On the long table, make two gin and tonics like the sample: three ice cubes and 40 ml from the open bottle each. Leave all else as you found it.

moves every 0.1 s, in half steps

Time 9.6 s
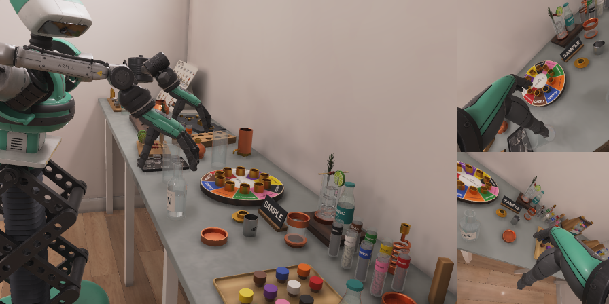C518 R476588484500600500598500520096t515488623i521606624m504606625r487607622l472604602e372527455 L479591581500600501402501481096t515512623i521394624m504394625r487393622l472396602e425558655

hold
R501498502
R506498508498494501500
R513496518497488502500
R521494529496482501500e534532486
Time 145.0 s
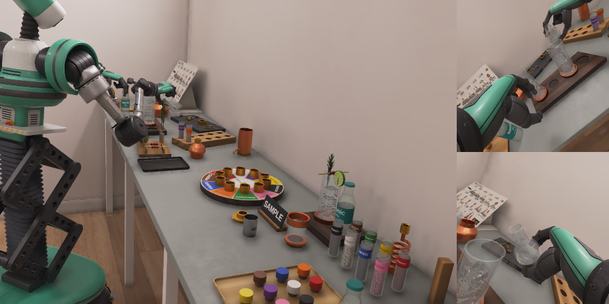C518 R435605760526576559554438556048t515513624i524576625m507576625r490543556l478542551e420613638 L369609791525597505405526481040t515481624i524425625m506425625r490460566l479461560e265582741

hold
hold
hold
hold
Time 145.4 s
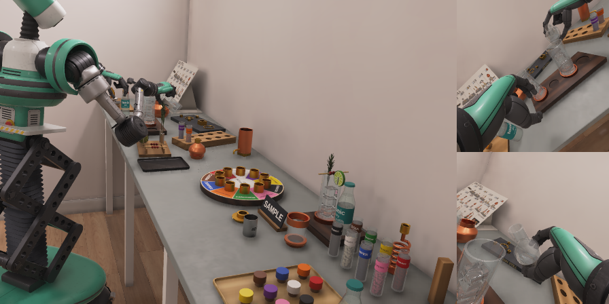C518 R435605760526576559554438556048t515513624i524576625m507576625r490543556l478542551e420613638 L369609791525597505405526481040t515481624i524425625m506425625r490460566l479461560e265582741

hold
hold
hold
hold
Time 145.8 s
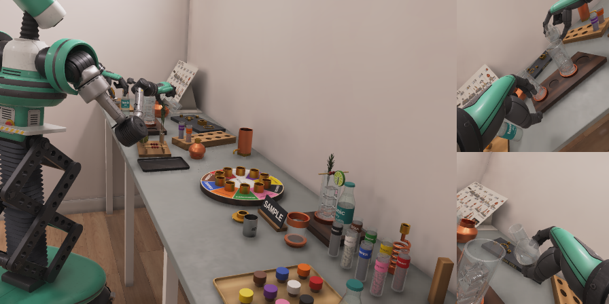C518 R435605760526576559554438556048t515513624i524576625m507576625r490543556l478542551e420613638 L369609791525597505405526481040t515481624i524425625m506425625r490460566l479461560e265582741

hold
hold
R503496498498500487500
R506496498496498471500
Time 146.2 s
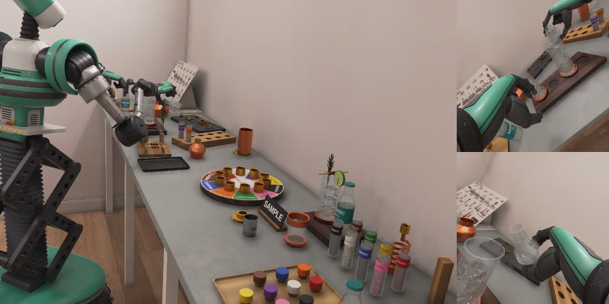C518 R436605760531575559550435557048t515513624i524576625m507576625r490543556l478542551e420613638 L369609791525597505405526481040t515481624i524425625m506425625r490460566l479461560e265582741

R506494498495498465500
R503494498493500463500
R503490498495500465500e512492499
R500488500495500465500e512490499
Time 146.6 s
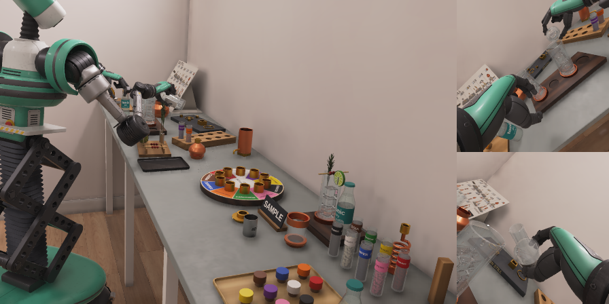C518 R438603760550566556530426560048t516513624i524576625m507576625r490543556l478542551e422612637 L369610791525597505405526481040t515481624i524425625m506425625r490460566l479461560e265583741

R499480498495500465500e510492503
R497474500495500465500e510492503
R496478501494500470500
R496480501497500478500
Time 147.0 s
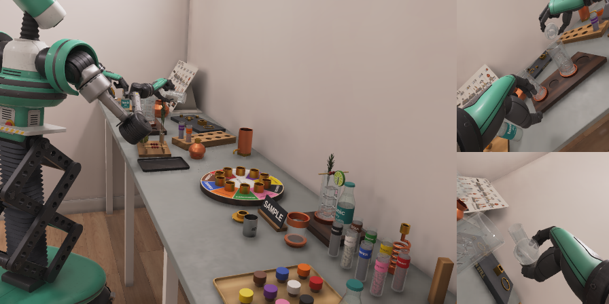C518 R438599760563556554514424563048t516513624i524576625m507576625r490543556l478542551e424610637 L369609791525597505405526481040t515481624i524425625m506425625r490460566l479461560e265583741

R497484500498500484500
R496488498498500487500
Rt500531493
R499496498500500497500
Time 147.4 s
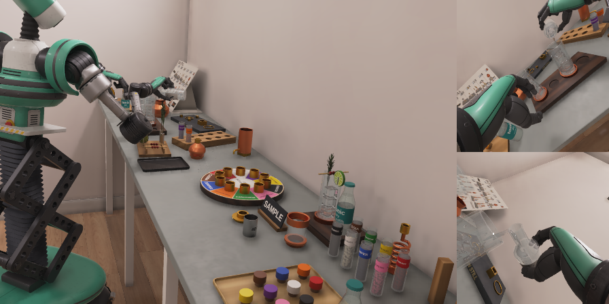C518 R437597760569550553506423564048t516513624i524576625m507576625r490543556l478542551e425610638 L369609791525597505405526481040t515481624i524425625m506425625r490460566l479461560e264583741

hold
R500500500
R502508499502500513500
R503518498504500529500
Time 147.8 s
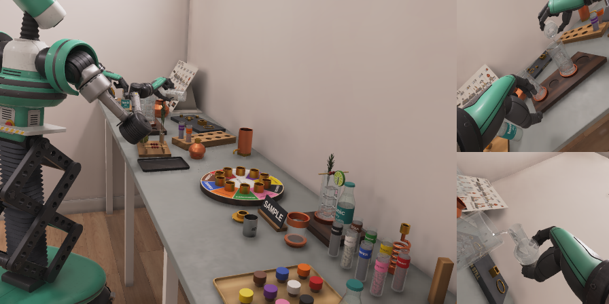C518 R438598760565554554512423563048t515513624i524576625m507576625r490543556l478542551e424610637 L369609791525597505405526481040t515481624i524425625m506425625r490460566l479461560e264583741

R503524498505500535500
R502522499507500534500
R499516498507500534500e496504498
R499510498505500535500
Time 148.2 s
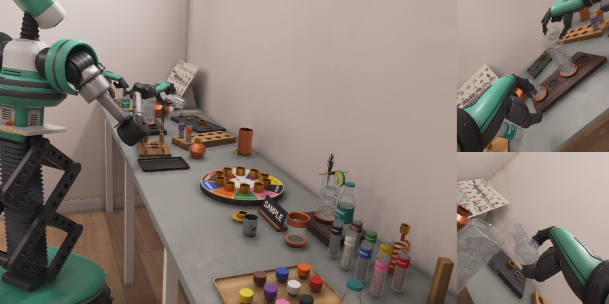C518 R437604760549567556532427560048t515513624i524576625m507576625r490543556l478542551e422612637 L369609791525597505405526481040t515481624i524425625m506425625r490460566l479461560e265583741

R497504500505500535500
R494502499505500535500
R493500500507500534500
R491500501506500533500
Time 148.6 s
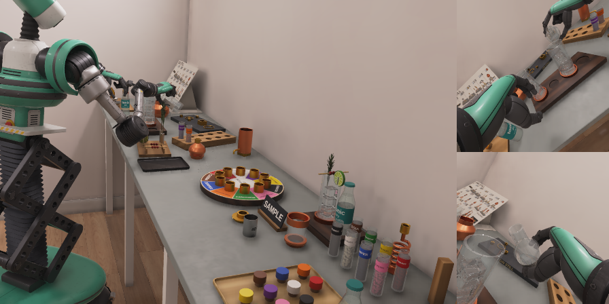C518 R436605760529575559551435557048t515513624i524576625m507576625r490543556l478542551e421613637 L369609791525597505405526481040t515481624i524425625m506425625r490460566l479461560e265583741

R494500499504500519500
hold
hold
hold
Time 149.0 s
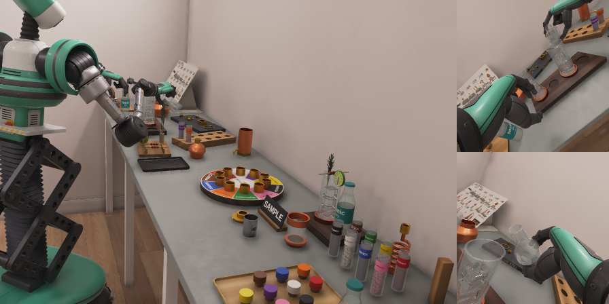C518 R435605760525576560554438556048t515513624i524576625m507576625r490543556l478542551e420613637 L369609791525597505405526481040t515481624i524425625m506425625r490460566l479461560e264583741

hold
hold
hold
hold
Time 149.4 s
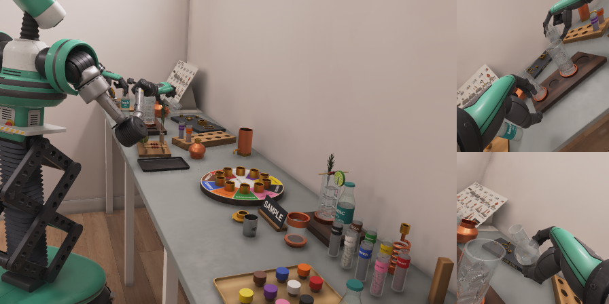C518 R435605760525576560554438556048t515513624i524576625m507576625r490543556l478542551e420613637 L369609791525597505405526481040t515481624i524425625m506425625r490460566l479461560e264583741

hold
hold
hold
hold
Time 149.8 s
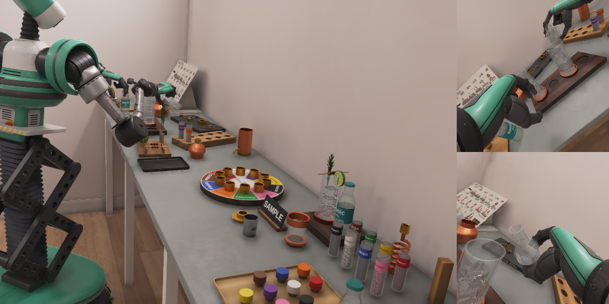C518 R435605760525576560554438556048t515513624i524576625m507576625r490543556l478542551e420613637 L369609791525597505405526481040t515481624i524425625m506425625r490460566l479461560e264583741

hold
hold
hold
hold
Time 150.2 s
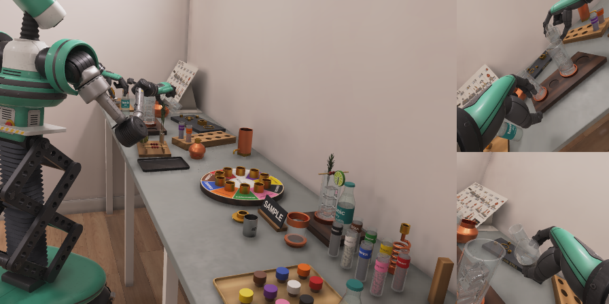C518 R435605760525576560554438556048t515513624i524576625m507576625r490543556l478542551e420613637 L369609791525597505405526481040t515481624i524425625m506425625r490460566l479461560e265583741

hold
hold
Rt503531493
hold
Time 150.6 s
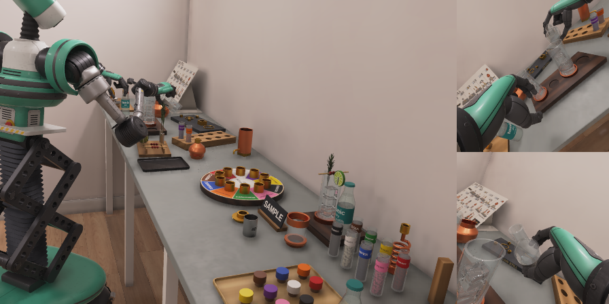C518 R435605760525576560554438556048t515513624i524576625m507576625r490543556l478542551e420613637 L369609791525597505405526481040t515481624i524425625m506425625r490460566l479461560e265583741

R500494510500502500500 L494496512500500497500
R502488528500506500500 L484488533502500489500
R503480547500510500500 L473482558503500483500
R503472559500514500500e484488578 L463476580505500479500
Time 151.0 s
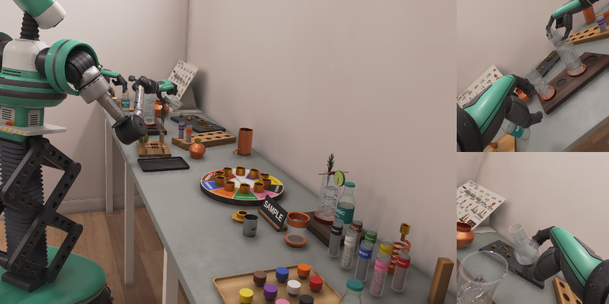C518 R436603768528576558558438553048t516513624i524576625m507576625r490543556l478542551e418614645 L365606800534594506408534482040t515481624i524425625m506425625r490460566l479461560e264583741

R491470567500514500500 L459472590504500475500
R472476568500514500500 L458470593504500475500
R455488564500516500500 L461474587505500477500
R443498558499516498500 L467476577505500479500
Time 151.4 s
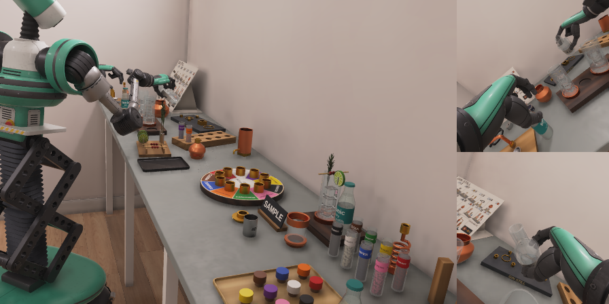C518 R429599782534576554563438546048t516513624i524576625m507576625r490543556l478542551e410611664 L357600820550586509416551484040t515481624i524425625m506425625r490460566l479461560e270582742

R441514549499514498500e462486557 L472482561504500485500
R448526537500512500500e484480540 L481486543504500488500
R462528527500508500500e498476528 L490492524
R476518522500506500500e497480524 L496496508
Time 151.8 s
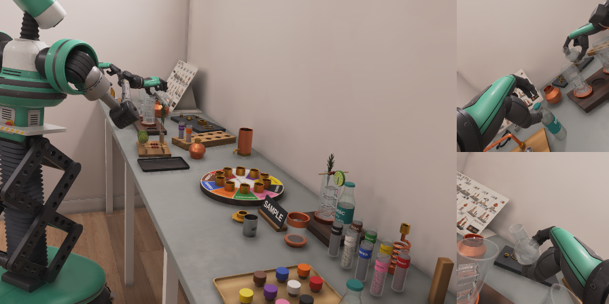C518 R419604790539577551567438542048t516513624i524576625m507576625r490543556l478542551e405606674 L354597828557582510420558485040t515481624i524425625m506425625r490460566l479461560e279574744

R486508515500504500500e493488517
L497500500
Rt500531493
hold
